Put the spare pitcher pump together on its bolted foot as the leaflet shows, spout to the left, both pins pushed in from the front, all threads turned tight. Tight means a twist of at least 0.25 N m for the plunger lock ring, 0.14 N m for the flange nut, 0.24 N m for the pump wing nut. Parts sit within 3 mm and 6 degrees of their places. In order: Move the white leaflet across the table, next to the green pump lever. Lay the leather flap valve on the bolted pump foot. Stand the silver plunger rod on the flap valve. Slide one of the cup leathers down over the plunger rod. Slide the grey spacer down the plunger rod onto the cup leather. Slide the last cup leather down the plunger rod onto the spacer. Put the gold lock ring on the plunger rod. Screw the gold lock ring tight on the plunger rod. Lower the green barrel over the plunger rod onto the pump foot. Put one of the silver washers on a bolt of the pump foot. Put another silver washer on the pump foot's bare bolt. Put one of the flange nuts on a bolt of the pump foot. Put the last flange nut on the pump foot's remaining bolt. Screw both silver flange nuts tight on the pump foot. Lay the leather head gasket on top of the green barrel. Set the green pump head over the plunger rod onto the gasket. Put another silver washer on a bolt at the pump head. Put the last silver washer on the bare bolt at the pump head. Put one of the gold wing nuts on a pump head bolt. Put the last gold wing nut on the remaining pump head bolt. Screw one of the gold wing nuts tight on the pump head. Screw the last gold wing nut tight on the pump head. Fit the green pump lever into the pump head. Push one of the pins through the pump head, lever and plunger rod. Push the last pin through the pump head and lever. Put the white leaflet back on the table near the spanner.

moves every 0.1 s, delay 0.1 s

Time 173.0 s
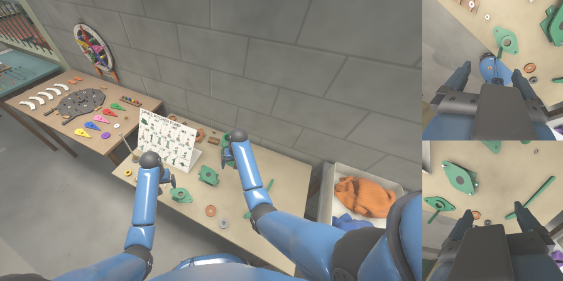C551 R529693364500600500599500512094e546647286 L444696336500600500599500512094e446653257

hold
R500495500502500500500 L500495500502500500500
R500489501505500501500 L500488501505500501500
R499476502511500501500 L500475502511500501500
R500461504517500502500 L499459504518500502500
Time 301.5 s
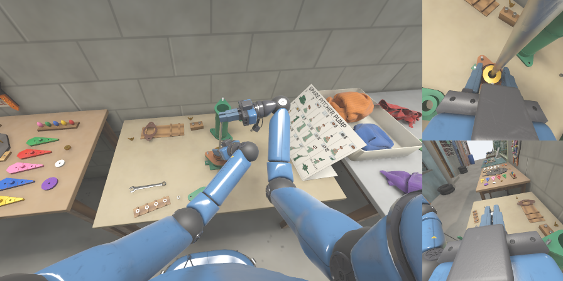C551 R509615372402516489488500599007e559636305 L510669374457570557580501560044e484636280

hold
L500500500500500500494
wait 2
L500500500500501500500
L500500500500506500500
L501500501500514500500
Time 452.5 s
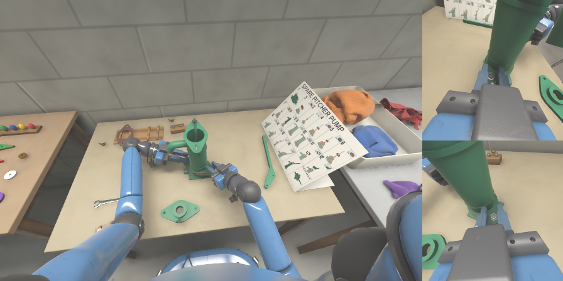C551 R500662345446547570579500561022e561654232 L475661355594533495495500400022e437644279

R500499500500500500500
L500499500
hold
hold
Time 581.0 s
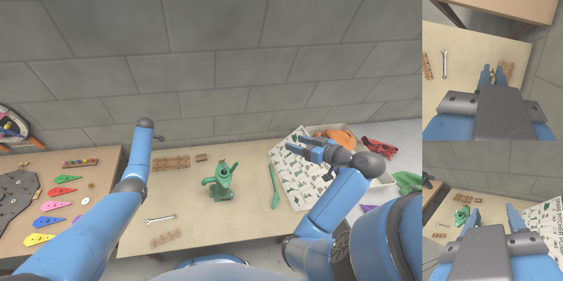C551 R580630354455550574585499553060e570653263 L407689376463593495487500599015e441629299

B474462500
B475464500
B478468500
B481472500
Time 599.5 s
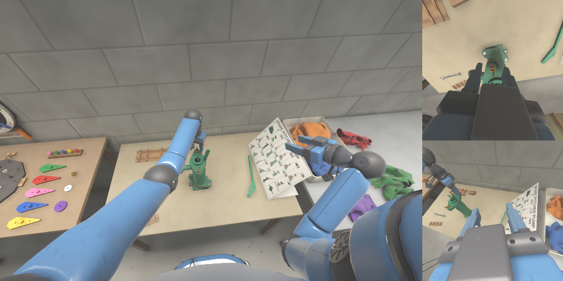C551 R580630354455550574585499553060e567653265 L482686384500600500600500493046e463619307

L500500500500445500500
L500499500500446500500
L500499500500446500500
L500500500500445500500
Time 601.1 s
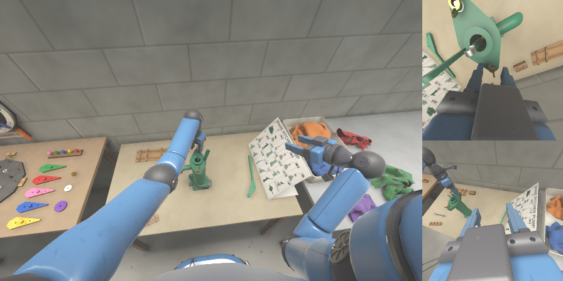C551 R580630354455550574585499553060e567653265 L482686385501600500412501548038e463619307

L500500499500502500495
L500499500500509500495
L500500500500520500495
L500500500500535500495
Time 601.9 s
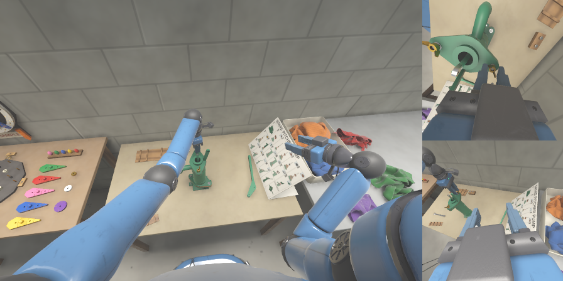C551 R580630354455550574585500553060e567653265 L482686384500600500486500599019e463620307

L500500500500555500495
L500500500500555500500
L500500500500555500496
L500500499500555500500
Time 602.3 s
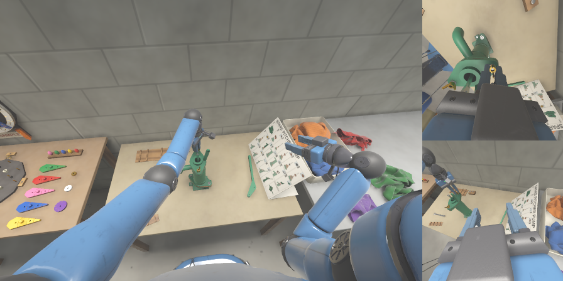C551 R580630354455550574585499553060e567653264 L482686384500600500565500576010e463619307

L500500499500555500497
L500500499500554500500
L499500499500554500497
L499500499500555501500
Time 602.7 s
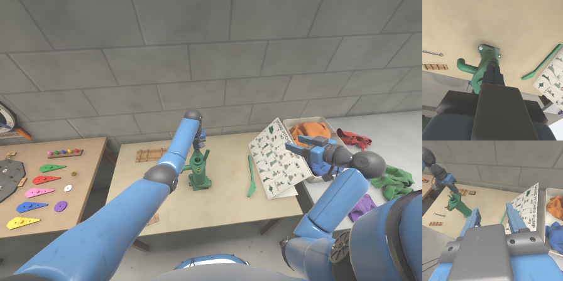C551 R580630354455550574585500553060e567653265 L482686385501600500600499502003e463619307

L499500499500555501500
L499500499500555500500
L499500499500555500500
L499500499500554500505
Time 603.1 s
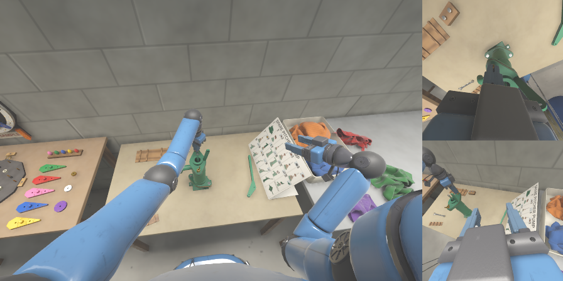C551 R580630354455550574585500553060e567653264 L482686384500600500567500426002e463619307

L499500499500554500500
L499500499500555500500
L499500499500555500500
L499500500500555500500
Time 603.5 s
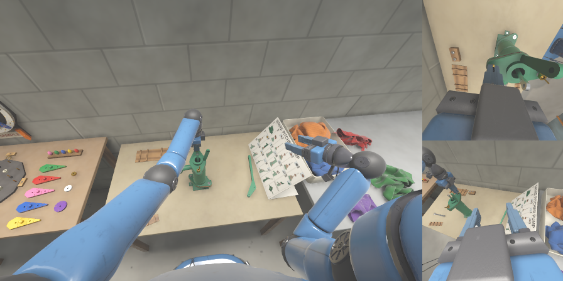C551 R580630354455550574585500553060e567653265 L482686384500600500490500400003e463619307

L499500500500555500500
L499500500500554500500
L499500500500554500500
L499500500500553500500
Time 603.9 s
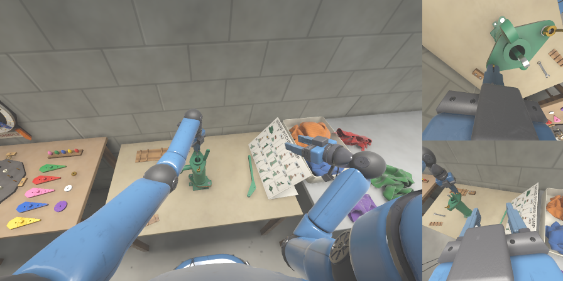C551 R580630354455550574585500553060e567653265 L482686384500600500419500441003e463619307

L499500500500549500500
L499500500500537500500
L499500500500523500500
L499500500500511500500
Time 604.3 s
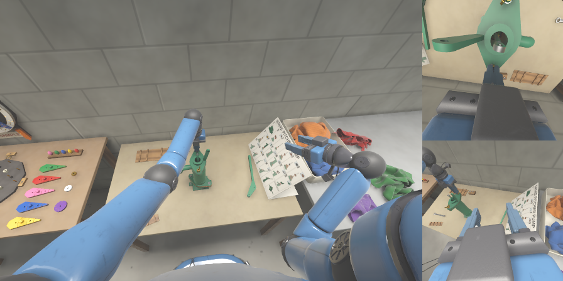C551 R580630354455550574585500553060e567653265 L482686384500600500400500494003e463619307

hold
hold
L499500500500500500540
L499500500500500500540
L499500500500500500540
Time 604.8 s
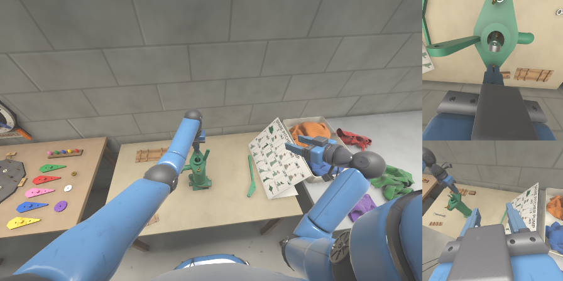C551 R580630354455550574585500553060e567653265 L482686384500600500400500497003e463619307

L499500500500500500540
hold
hold
L501499500500498500500
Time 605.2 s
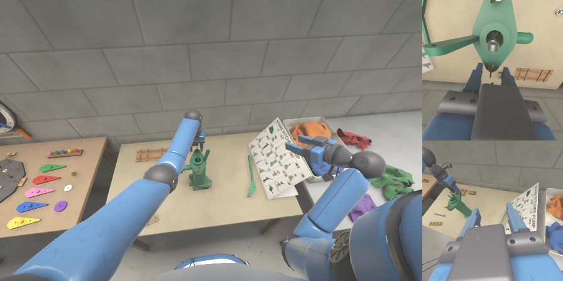C551 R580630354455550574585499553060e567653265 L482686384500600500400500497045e463619307

L501499500500491500500
L500499500500480500500
L500500499500465500500
L500500499500453500500
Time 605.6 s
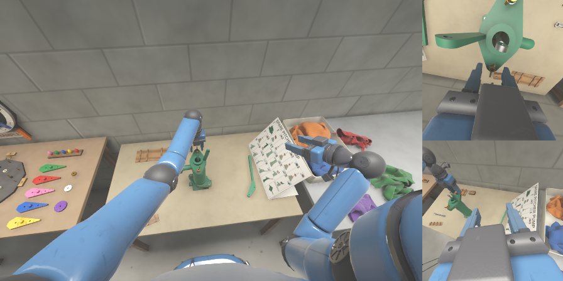C551 R580630354455550574585499553060e567653265 L482686385500600500403500474045e463619307

L500500500500447500500
L500499500500446500500
L500499500500445500500
L500500500500445500500
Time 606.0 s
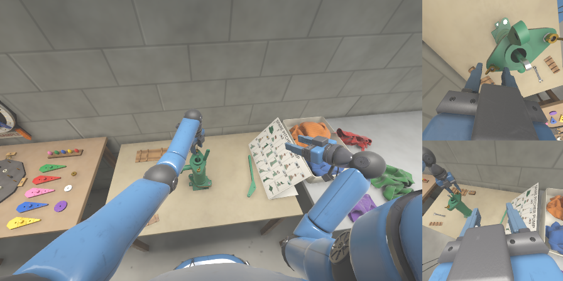C551 R580630354455550574585499553060e567653265 L482686384500600500452500412045e463619307

L500500500500445500500
L500500499500446500500
L500500499500446500500
L500500500500445500500
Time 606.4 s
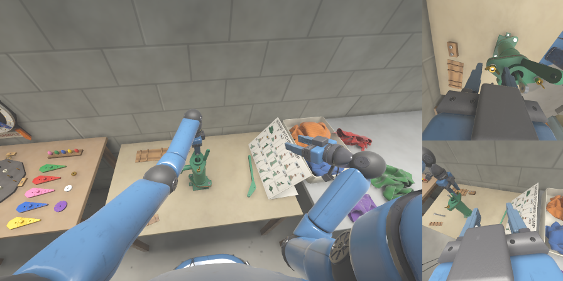C551 R580630354455550574585499553060e567653265 L482686384500600500543500410045e463620307

L500499500500445500500
L500499500500446500500
L500500499500446500500
L500500499500445500500
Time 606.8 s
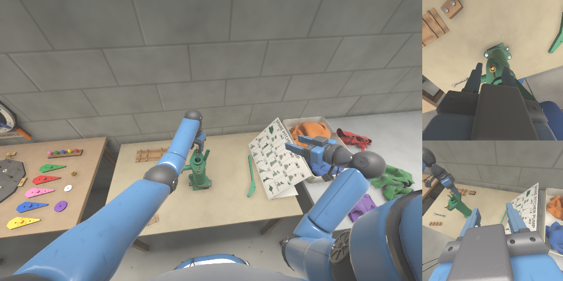C551 R580630354455550574585499553060e567653265 L482686384500600500596500473045e463620307

L500500500500445500500
L499500500500446500500
L499499500500446499500
L500499500500445499500
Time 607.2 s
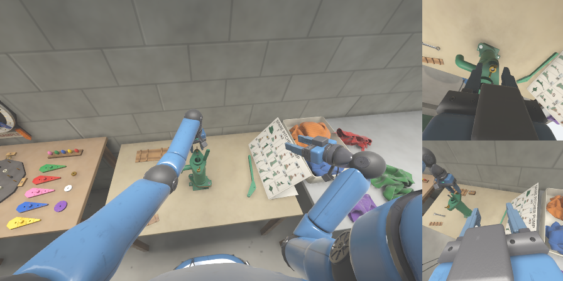C551 R580630354455550574585499553060e567653265 L482686384500600500590500544045e464619307

L500500500500445500500
L500500500500445500500
L500499500500445500500
L500499499500446500500
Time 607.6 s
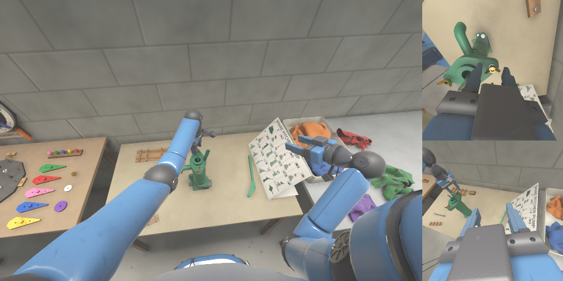C551 R580630354455550574585499553060e567653265 L482686385500600500526500597045e463619307

L500500499500446500500
L500500500500446500500
L500500500500447500500
L500500500500451500495
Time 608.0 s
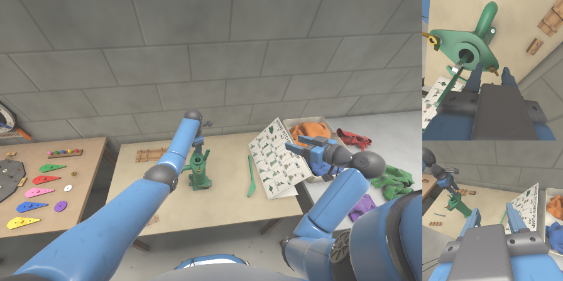C551 R580630354455550574585499553060e567653265 L482686384500600500438500578045e463619307

L500500500500463500500
L500499500500477500500
L500499500500489500495
L500499500500497500495
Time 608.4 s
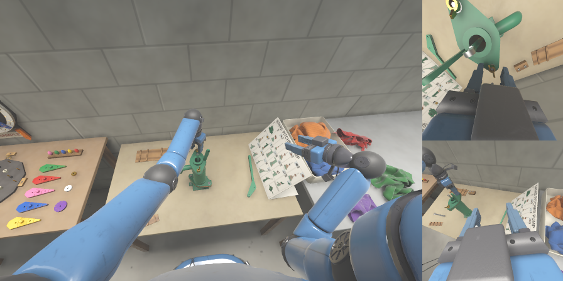C551 R580630354455550574585499553060e567653265 L482686384500600500412500548038e463619307

L500500499500500500495
L500500499500502500495
L500500500500510500495
L500499500500520500495
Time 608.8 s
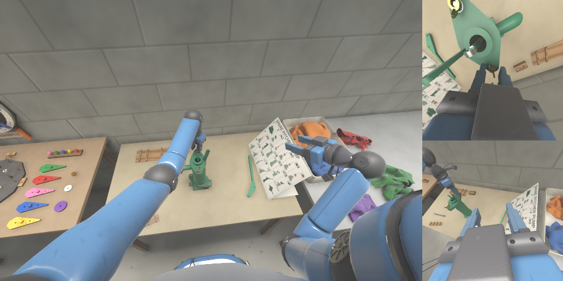C551 R580630354455550574585499553060e567653265 L482686384500600500414500550028e463619307

L500499500500535500495
L500500500500547500495
L500500500500552500495
L500500500500554500495
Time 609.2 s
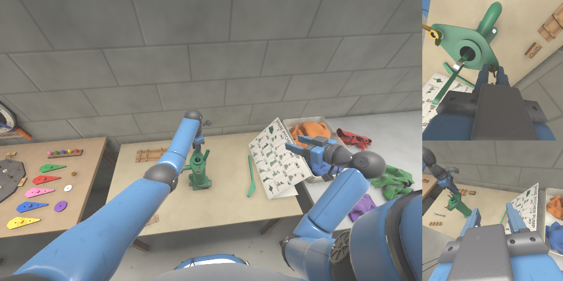C551 R580630354455550574585499553060e567653265 L482686384500600500465500594018e463619307

L500500500500555500495
L500500500500555499495
L500500500500555499496
L500500500500555500497
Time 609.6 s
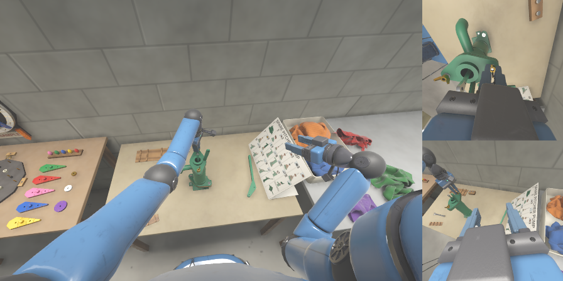C551 R580630354455550574585499553060e567653265 L482686384500600500538500593009e463619307

L500500499500555500497
L500500499500555500500
L499500499500554500497
L499500499500554500500
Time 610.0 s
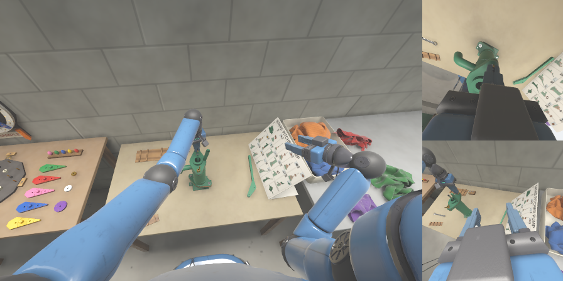C551 R580630354455550574585500553060e567653264 L482686384500600500597500523003e463619307

L499500499500555500500
L499500499500555500505
L499500499500555500500
L499500499500555500500
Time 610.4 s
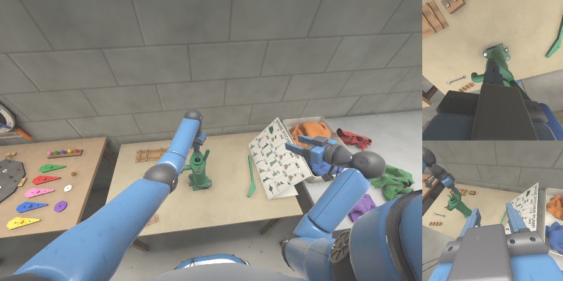C551 R580630354455550574585500553060e567653264 L482686384500600500582500442002e463619307

L499500499500554500500
L499500499500555500500
L499500499500555500500
L499500499500555500500
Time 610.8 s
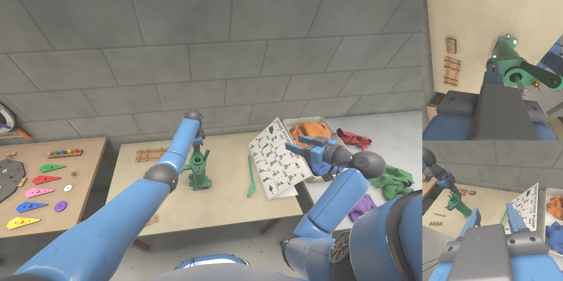C551 R580630354455550574585500553060e567653265 L482686384500600500521500402003e463619307

L499500500500555500500
L499500500500554500500
L499500500500554500500
L499500500500555500500
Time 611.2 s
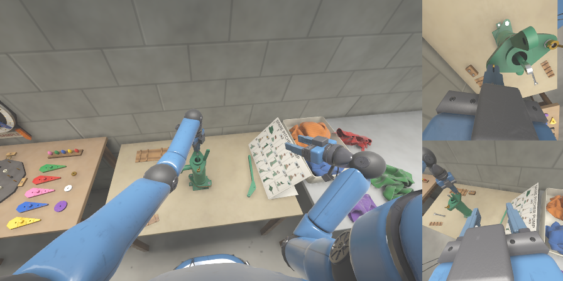C551 R580630354455550574585499553060e567653265 L482686385500600500441500419003e463619307

L499500500500553500500
L499500500500549500500
L499500500500537500500
L499500500500523500500
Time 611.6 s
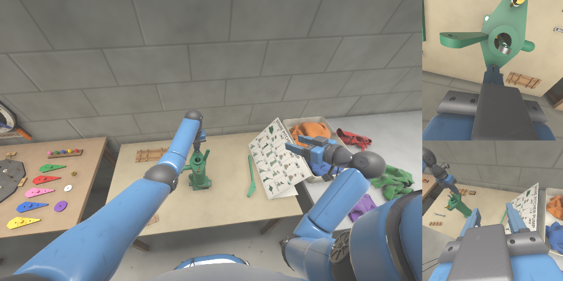C551 R580630354455550574585499553060e567653265 L482686384500600500401500488003e463619307

L499499500500511500500
hold
hold
L499499500500500500540
L499499500500500500540
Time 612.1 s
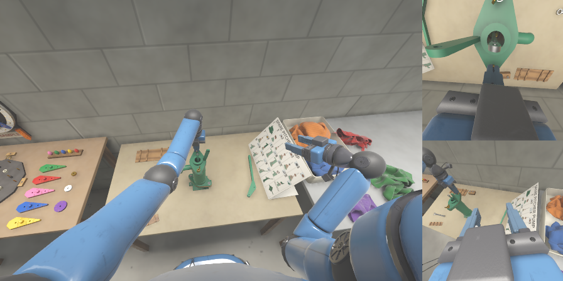C551 R580630354455550574585500553060e567653265 L482686384500600500400500497003e463619307

L499499500500500500540
L499499500500500500540
hold
hold
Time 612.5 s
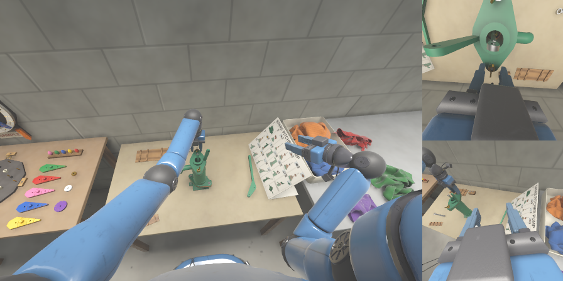C551 R580630354455550574585499553060e567653265 L482686384500600500400500498041e463619307

L501500500500498500500
L501500500500490500500
L500500499500480500500
L500500499500465500500
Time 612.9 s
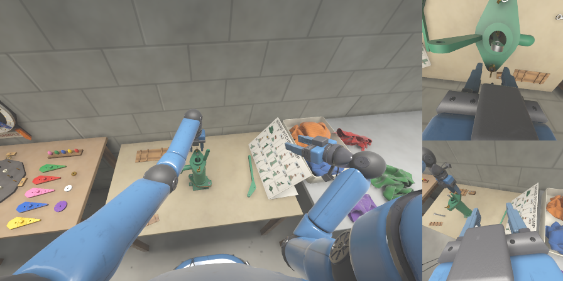C551 R580630354455550574585500553060e567653265 L482686384500600500402500482045e463619307

L500500500500453500500
L500499500500448500500
L500499500500446500500
L500500500500445500500
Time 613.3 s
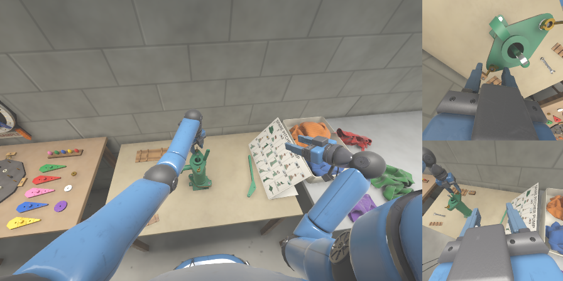C551 R580630354455550574585499553060e567653265 L482686384500600500443500418045e463619307

L500500500500445500500
L500500499500445500500
L500499499500446500500
L500499500500446500500
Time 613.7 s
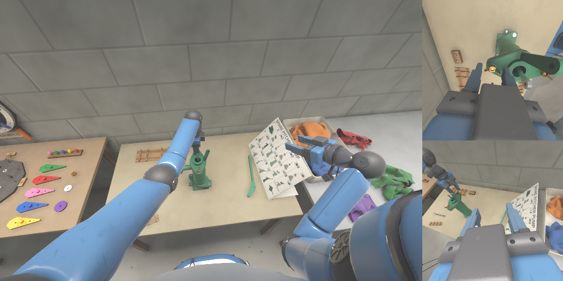C551 R580630354455550574585499553060e567653265 L482686384500600500524500403045e463619307

L500500500500445500500
L500500500500445500500
L500500500500446500500
L500500500500446500500
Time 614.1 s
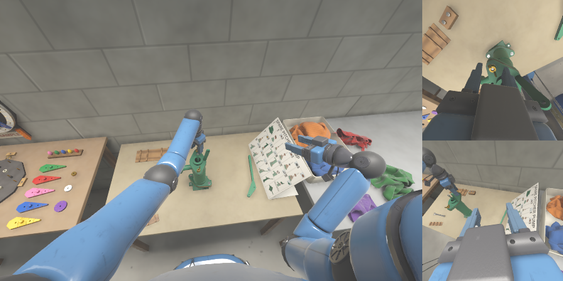C551 R580630354455550574585499553060e567653265 L482686384500600500583500444045e463619307

L500499499500445500500
L500499499500445500500
L500500500500446500500
L499500500500446500500
